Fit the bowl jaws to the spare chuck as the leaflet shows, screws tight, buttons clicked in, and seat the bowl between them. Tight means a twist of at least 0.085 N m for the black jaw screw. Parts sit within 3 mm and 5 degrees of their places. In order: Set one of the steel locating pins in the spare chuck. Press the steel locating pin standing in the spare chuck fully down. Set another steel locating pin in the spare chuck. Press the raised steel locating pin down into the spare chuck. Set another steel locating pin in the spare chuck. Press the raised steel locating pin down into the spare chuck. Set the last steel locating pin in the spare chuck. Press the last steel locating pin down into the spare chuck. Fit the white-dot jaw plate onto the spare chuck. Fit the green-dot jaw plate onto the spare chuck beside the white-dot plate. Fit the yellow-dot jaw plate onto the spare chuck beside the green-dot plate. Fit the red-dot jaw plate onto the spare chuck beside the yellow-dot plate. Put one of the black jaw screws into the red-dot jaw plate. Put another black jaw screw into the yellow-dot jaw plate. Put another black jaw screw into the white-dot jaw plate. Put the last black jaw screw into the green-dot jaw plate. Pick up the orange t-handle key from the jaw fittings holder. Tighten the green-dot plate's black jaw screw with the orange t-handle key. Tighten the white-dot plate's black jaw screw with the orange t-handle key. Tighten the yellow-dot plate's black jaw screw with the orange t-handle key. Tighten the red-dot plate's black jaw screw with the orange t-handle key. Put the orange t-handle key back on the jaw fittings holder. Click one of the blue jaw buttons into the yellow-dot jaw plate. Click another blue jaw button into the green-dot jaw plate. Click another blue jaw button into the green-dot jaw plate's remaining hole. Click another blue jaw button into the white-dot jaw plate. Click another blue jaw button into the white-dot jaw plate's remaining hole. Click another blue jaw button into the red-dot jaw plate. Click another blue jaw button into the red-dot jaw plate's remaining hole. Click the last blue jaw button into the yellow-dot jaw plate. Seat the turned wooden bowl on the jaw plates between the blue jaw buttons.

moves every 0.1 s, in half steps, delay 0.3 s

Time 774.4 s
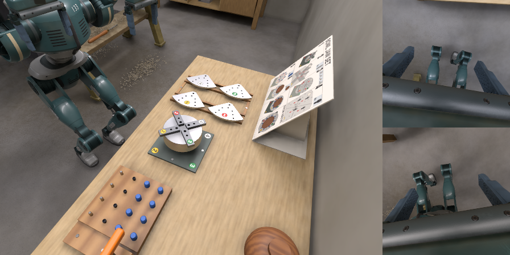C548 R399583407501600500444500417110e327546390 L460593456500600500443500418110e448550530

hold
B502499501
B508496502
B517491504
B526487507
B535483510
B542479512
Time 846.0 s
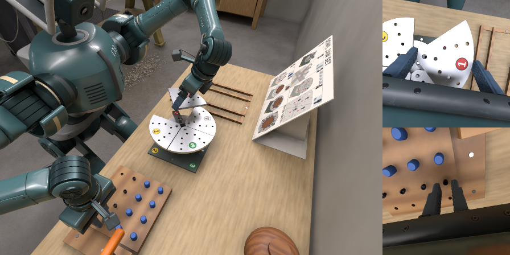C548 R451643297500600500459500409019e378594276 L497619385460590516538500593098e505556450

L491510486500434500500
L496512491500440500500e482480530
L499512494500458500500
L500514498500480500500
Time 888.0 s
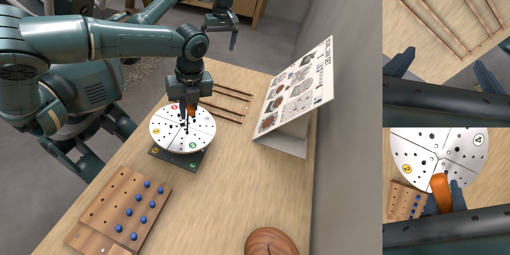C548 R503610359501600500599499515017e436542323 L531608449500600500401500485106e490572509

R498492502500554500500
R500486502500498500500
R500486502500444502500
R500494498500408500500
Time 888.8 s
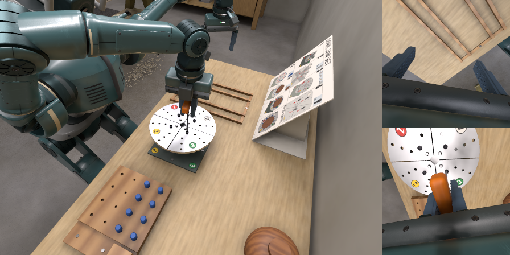C548 R502608359501600500599499487017e436541325 L531608449500600500401500485106e490572509

R500502500500388500500
R500502500500388500500e513524477
R500502498500388500500
R500500500500388498500
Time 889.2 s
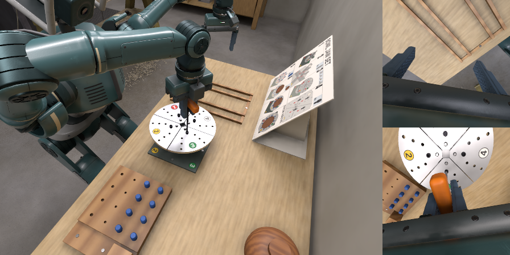C548 R502608359501600501578499562017e439547317 L531608449500600500401500485106e490572509

R500500500500388498500
R500500500498388500500
R500502500498388500500e509518492
R502500500500388500500
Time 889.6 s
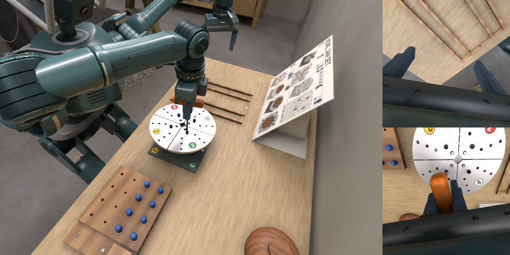C548 R503608359501600501509499600017e442553312 L531608449500600500401500485106e490572509

R500500500500388500500e508518490
R500500498500388502500
R500502500498386502500
R502500500500386500500
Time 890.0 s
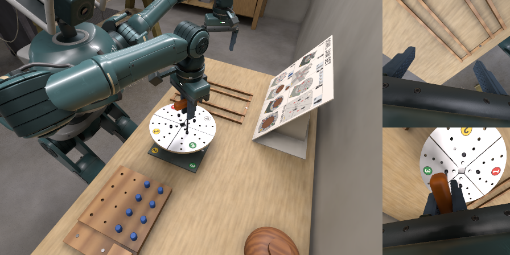C548 R503608359501600500435501576017e444557310 L531608449500600500401500485106e490572509

R502500500500388500500e509522492
R500500500500388500500
R500500502500388500500
R500502500498388500500
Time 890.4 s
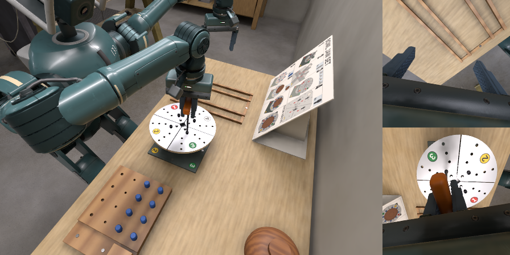C548 R503608359501600500400501505017e447563307 L531608449500600500401500485106e490572509

R500502500498388502500e510518498
R500500500498388502500
R500500500500388500500
R500504500500394500500
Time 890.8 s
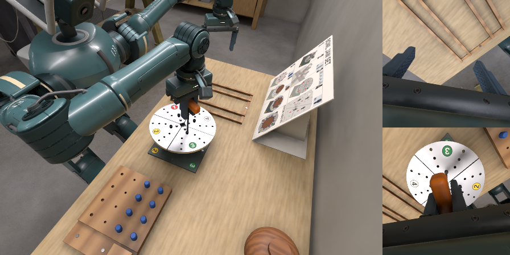C548 R503609359501600500434501425017e450569306 L531608449500600500401500485106e490572509

R500508500500432500500
R500510502500472500500
R500512502
R500512502500500502500
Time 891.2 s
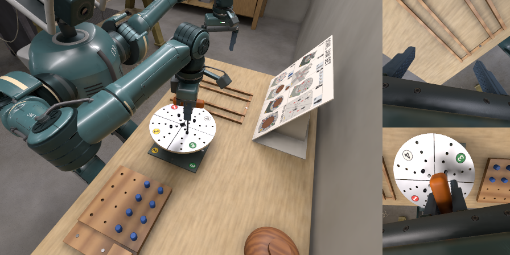C548 R503609359501600500494500400017e451572305 L531608449500600500401500485106e490572509

hold
hold
R500506500
R500500500
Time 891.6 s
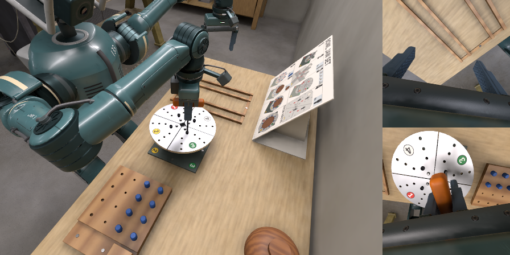C548 R503609359501600500499500400017e452573305 L530608449500600500401500485106e490572509

R500498502
R498500502
R498506502
R500510500
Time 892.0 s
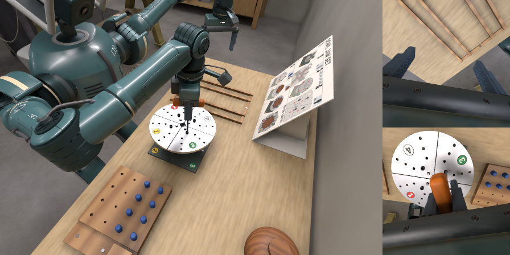C548 R503609359501600500499500400017e452573306 L531608449500600500401500485106e490572509

R500510500
hold
hold
R500504500500546500500e494488499
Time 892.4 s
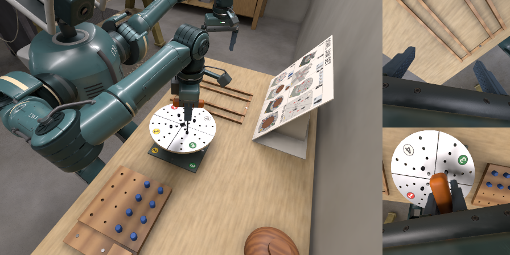C548 R503610359501600500499500400017e452573305 L531608449500600500401500485106e490572509

R500504500500592500500
R500504500500614500500
R500504500502614500500e488478502
R500504500502616500500
R500504500500616500500
